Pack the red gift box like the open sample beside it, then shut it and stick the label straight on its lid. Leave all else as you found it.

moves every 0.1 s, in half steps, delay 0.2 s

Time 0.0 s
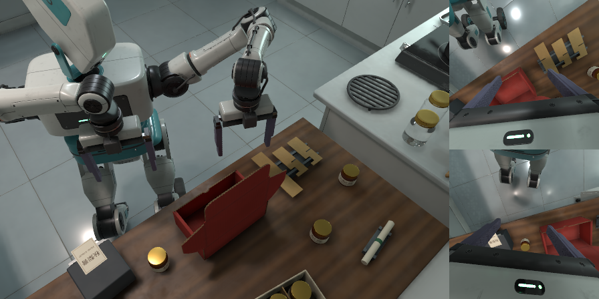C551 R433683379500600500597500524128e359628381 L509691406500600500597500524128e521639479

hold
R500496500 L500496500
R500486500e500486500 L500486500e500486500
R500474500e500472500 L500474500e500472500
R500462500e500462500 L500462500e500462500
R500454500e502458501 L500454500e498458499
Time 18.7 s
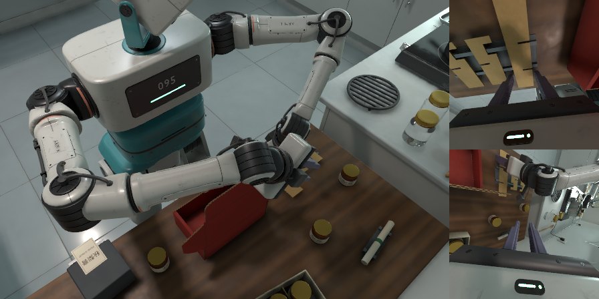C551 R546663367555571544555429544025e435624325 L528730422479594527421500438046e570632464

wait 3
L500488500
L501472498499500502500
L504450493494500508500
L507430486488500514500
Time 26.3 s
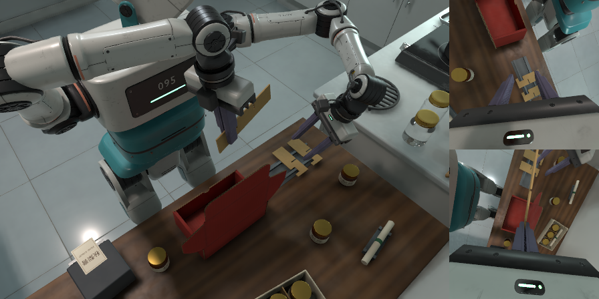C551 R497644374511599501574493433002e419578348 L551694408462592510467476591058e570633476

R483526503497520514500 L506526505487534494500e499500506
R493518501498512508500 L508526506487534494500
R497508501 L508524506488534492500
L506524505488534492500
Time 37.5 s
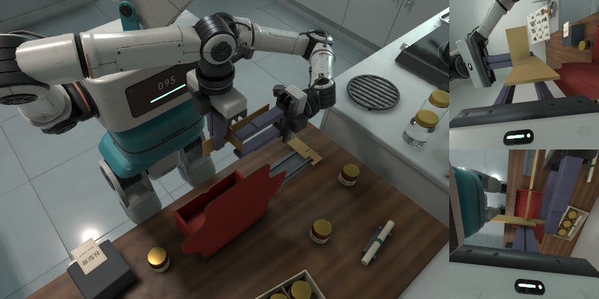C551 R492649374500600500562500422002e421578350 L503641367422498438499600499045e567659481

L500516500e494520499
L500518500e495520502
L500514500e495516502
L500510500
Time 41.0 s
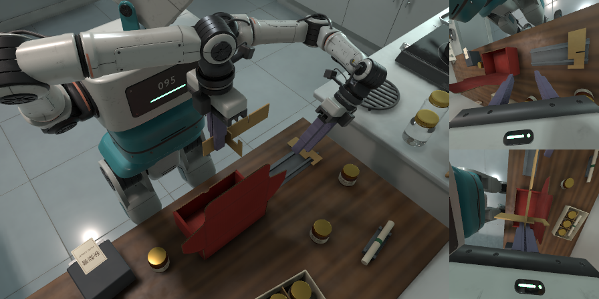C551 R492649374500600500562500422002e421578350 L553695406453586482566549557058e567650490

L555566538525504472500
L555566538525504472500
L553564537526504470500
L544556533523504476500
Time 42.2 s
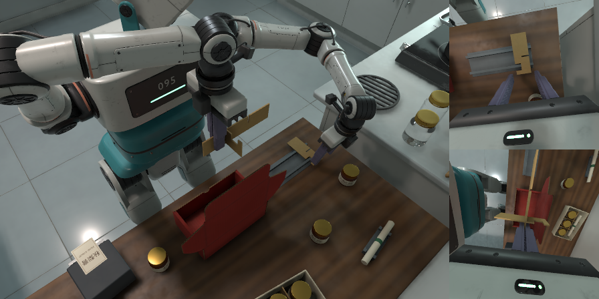C551 R492649374500600500562500422002e421578350 L574720421487598517579500562058e568654483

L493540505
L495532506
L498520504
L500510500
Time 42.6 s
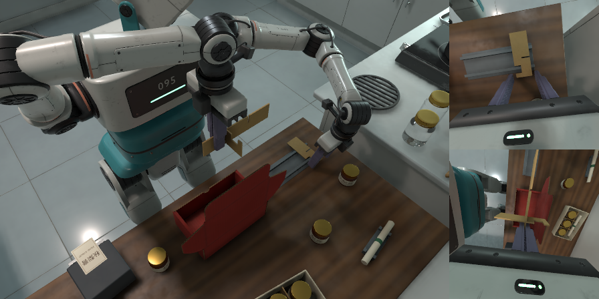C551 R492649374500600500562500422002e421578350 L572728422487598517579500562058e567656484

hold
hold
L499500502500500500479
hold
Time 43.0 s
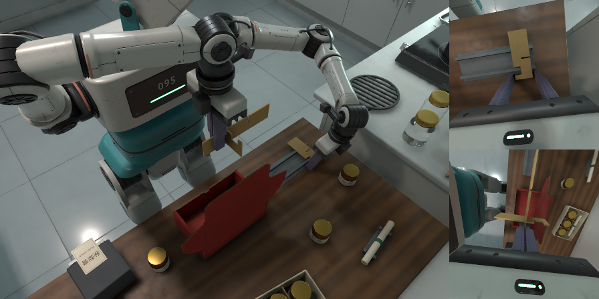C551 R492649374500600500562500422002e421578350 L572730422487598517579500562058e567656484

L500500500
hold
hold
hold
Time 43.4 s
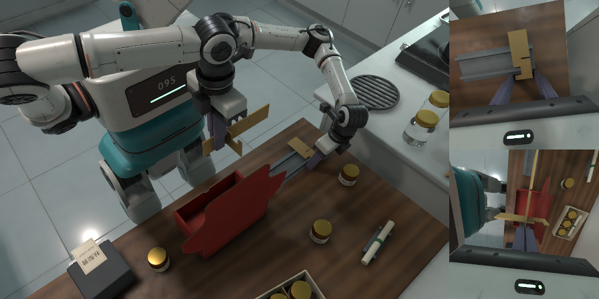C551 R492649374500600500562500422002e421578350 L572730422487598517579500562045e567656485

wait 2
L500486500
L498470499497500501500
L493446492494500508500
L486424484489500517500
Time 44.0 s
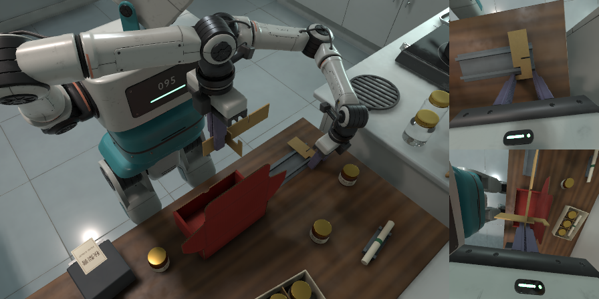C551 R492649374500600500562500422002e421578350 L572728422487598516579500562045e567655485

L478412478483500525500
L470406471479500530500
L465404467479500530500
L463402466479502530500
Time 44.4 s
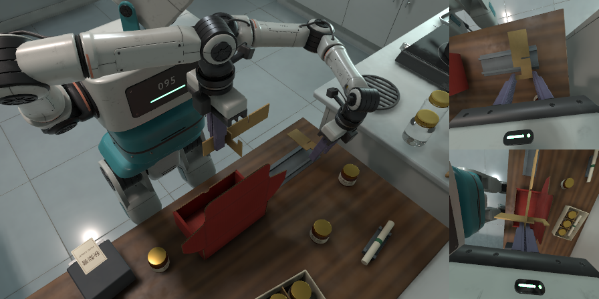C551 R492649374500600500562500422002e421578350 L567709417471596504577521560045e567651487

L461402465478502531500
L461404465478500531500e504484491
L461404465479500530500
L461404465479500530500
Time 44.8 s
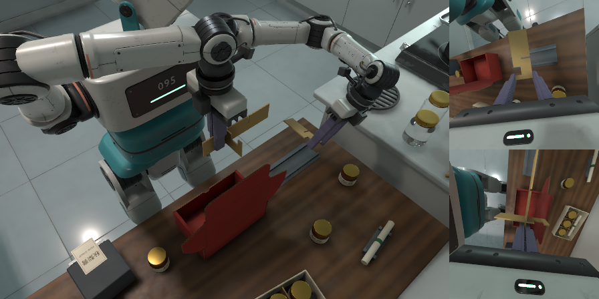C551 R492649374500600500562500422002e421578350 L560690411453588491571544555045e568648486

L461404467478500531500
L461404467476500530500
L459406466477500529500
L457406465479500530500
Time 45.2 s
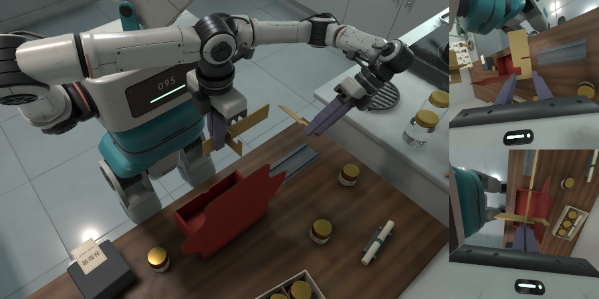C551 R492649374500600500562500422002e421578350 L552669404435572477559567546045e569647483

L456408467478500531500
L454410466476500530500e501498494
L451414464476498530500
L448418461477498529500
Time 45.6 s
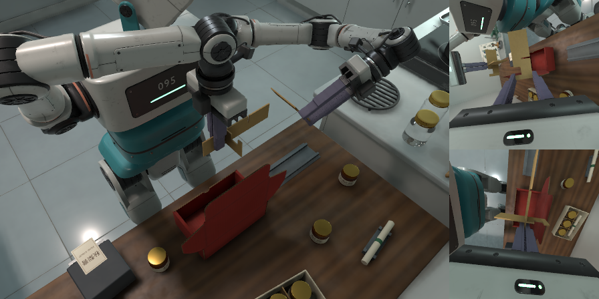C551 R492649374500600500562500422002e421578350 L541646395420549466539587530045e569647480

L441430457477498529500
L436446453478498531500
L431470450478498531500
L432492448477498529500
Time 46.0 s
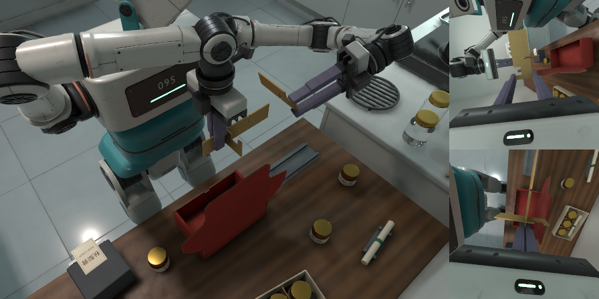C551 R492649374500600500562500422002e421577350 L530631387413527459522596517045e569650478

L444506456481498524500e493540492
L461514470487498518500
L481510484
hold
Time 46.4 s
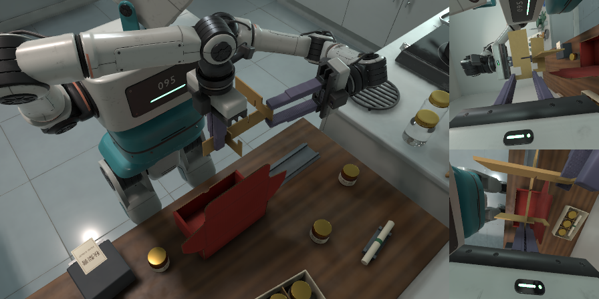C551 R492649374500600500562500422002e421578350 L517630377410503456502600502045e568659475

hold
hold
L501508503498500499500
L501514503
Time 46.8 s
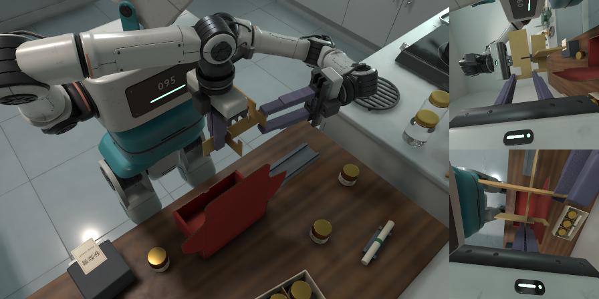C551 R492649374500600500562500422002e421578350 L515631376410500456500600501045e568660475

L499512502498500499500
L500508500
L500506500
L500506500
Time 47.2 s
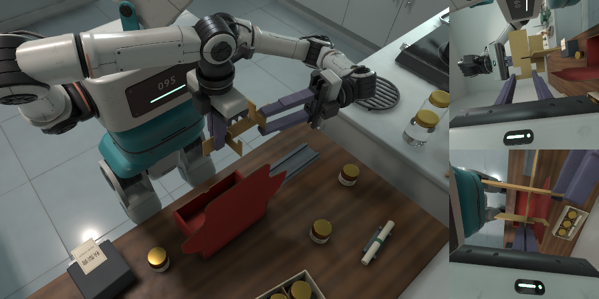C551 R492649374500600500562500422002e421578350 L515633376410500455501600499045e567661476

L499504502
hold
L496502503
L496502504
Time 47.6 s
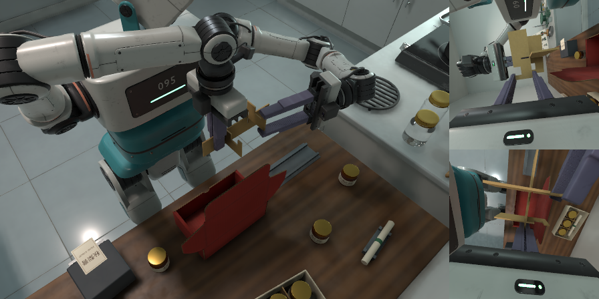C551 R492649374500600499562500422002e421578351 L515634377410500455500600499045e567661476

hold
L498500504
L496500503
L496502504
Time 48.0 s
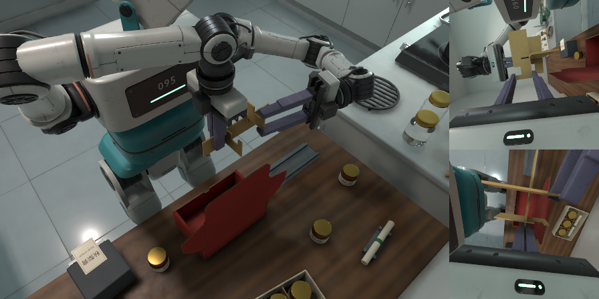C551 R492649374500600500563500422002e421578350 L515634377411500455501600499045e567661477

L499502502
L501502498
L502504496
L502506496
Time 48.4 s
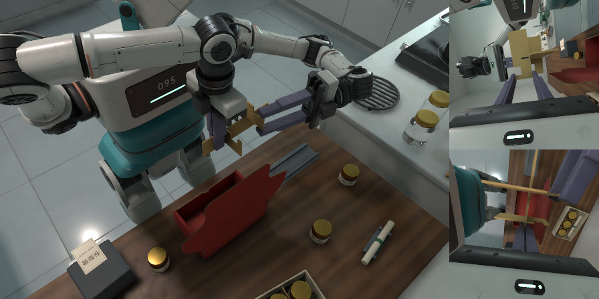C551 R492649374500600500563500422002e421578350 L515634377411500455501600499045e567661477

hold
hold
hold
L502508501
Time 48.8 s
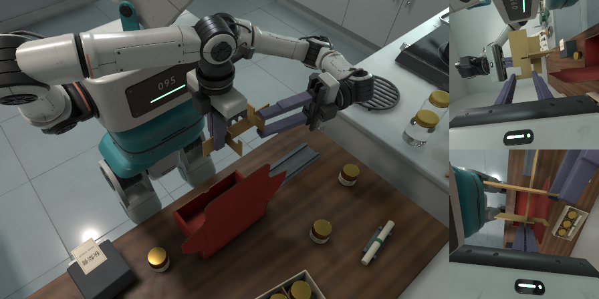C551 R492649374500600500562500422002e421578350 L515635377410500456501600499045e567662477

L502516501
L502518501
L502516501
L500514500
L500508500
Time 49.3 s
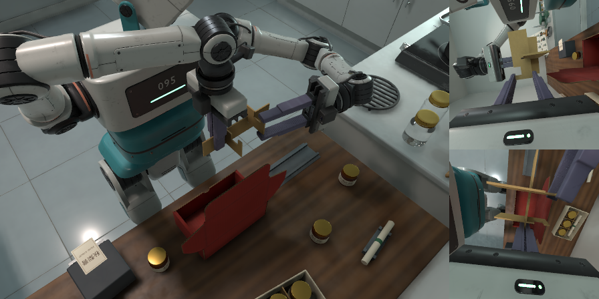C551 R492649374500600500562500422002e421578350 L515638377410500456501600499045e566663478

L502504501
hold
L504502502
L504502502
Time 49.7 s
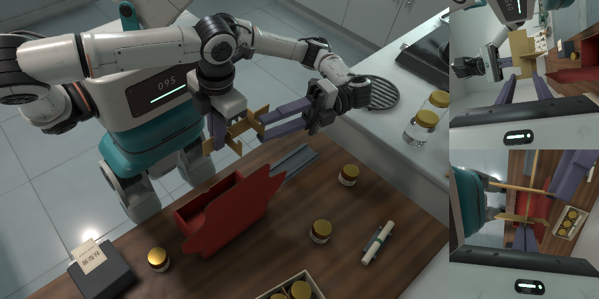C551 R492649374500600499562500422002e421578351 L515640377410500455500600499045e566663478

L503500504
L504500504
L504500504
L504502504
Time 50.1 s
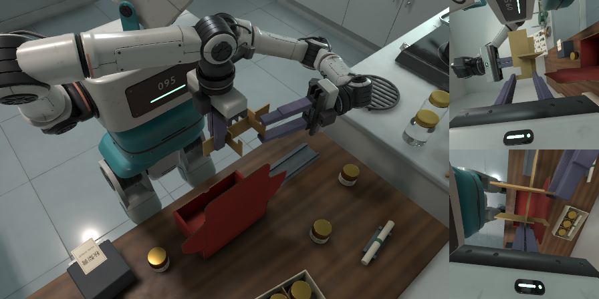C551 R492649374500600500562500422002e421578351 L516640377411500455501600500045e566663479

L502502501
L498502499
L496504498
L496506498
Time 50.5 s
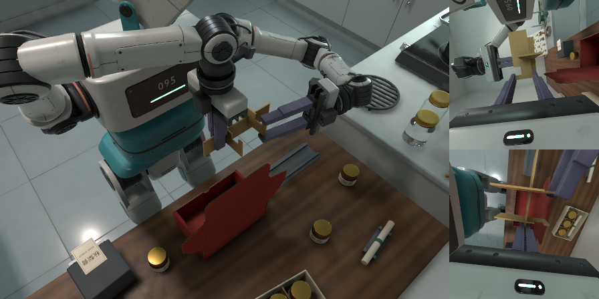C551 R492649374500600500562500422002e421578351 L516640378411500455501600500045e566663479

hold
hold
hold
L500508500
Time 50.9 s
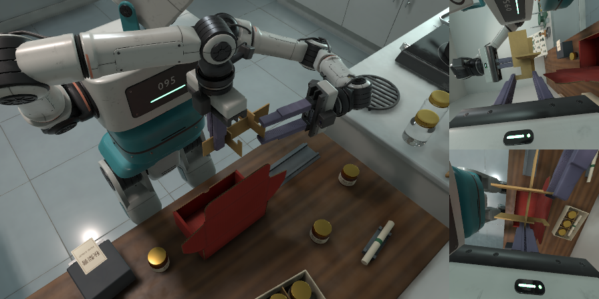C551 R492649374500600500562500422002e421578350 L516641377410500456501600499045e566664478

L500516500
L500518500
L500514500
L500510500
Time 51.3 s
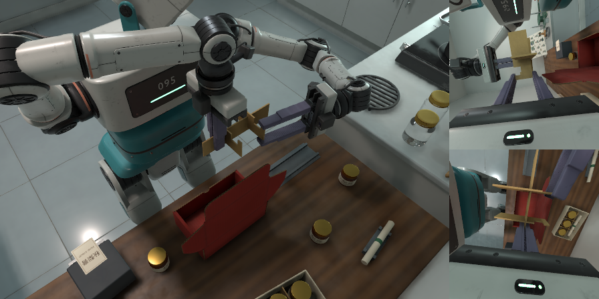C551 R492649374500600500562500422002e421578350 L516643377410500456501600499045e566665479

L500508500
hold
hold
hold
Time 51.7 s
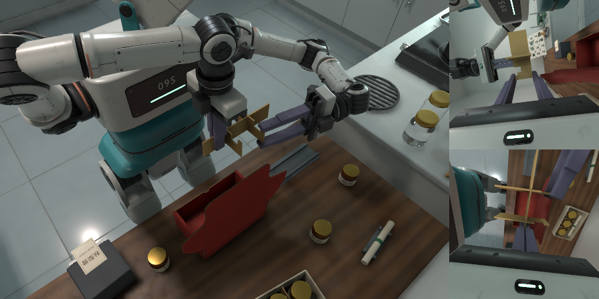C551 R492649374500600500562500422002e421578350 L516645377410500456501600499045e565665479

L500500500500500500513
hold
hold
hold
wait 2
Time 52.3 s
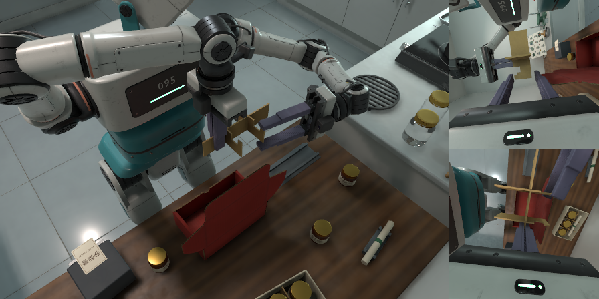C551 R492649374500600500562500422002e421578350 L516645377410500456500600499058e565665479

L507500504
L521500511
R496520496 L538504514503500495500e504482511
R487556489 L548512515510500485500
R483586485498500499500e494512481 L551524510517500475503
